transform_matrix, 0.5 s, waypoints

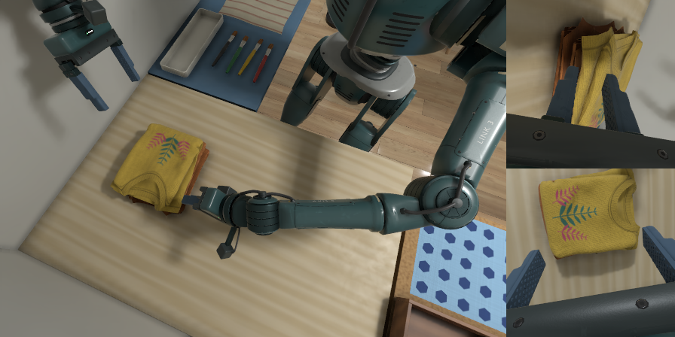R 559 -288 260, 9 46 -88, 85 42 31, 101. L 610 -58 89, 34 -74 -58, 24 -53 82, 26. Base. Camera 631 146 684, -29 -25 -93, -68 74 1
right matrix: -0.512 0.854 0.090 0.559 0.783 0.421 0.458 -0.288 0.353 0.305 -0.884 0.260; gripper: 0.101
left matrix: 0.909 0.243 0.339 0.610 0.417 -0.526 -0.742 -0.058 -0.002 0.815 -0.579 0.089; gripper: 0.026
base: 0.000 0.000 0.000

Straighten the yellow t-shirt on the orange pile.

right matrix: -0.512 0.854 0.092 0.559 0.783 0.420 0.458 -0.287 0.352 0.306 -0.884 0.260
left matrix: 0.909 0.243 0.339 0.628 0.417 -0.526 -0.741 -0.101 -0.002 0.815 -0.579 0.082
